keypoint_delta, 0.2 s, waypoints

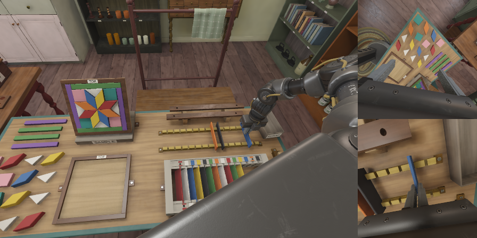R 373 751 490, 0 100 1, 100 -1 8, 5. L -683 373 206, 2 100 -1, -55 2 83, 110. Camera 803, 2 80 60, 100 -3 0

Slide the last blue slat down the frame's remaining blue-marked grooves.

R505463487495499501485500500 L500502500499500500500500501
